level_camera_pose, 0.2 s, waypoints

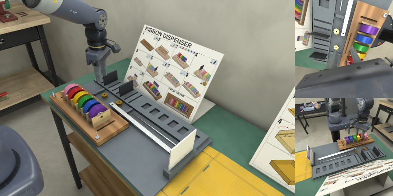R -174 473 748, 0 100 -1, -25 -1 -97, 39. Base. Camera 637, 1 61 79, 100 -1 0
R456618437500600499475499403039 B500500500

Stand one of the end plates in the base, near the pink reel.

R457619445500600500498500400016
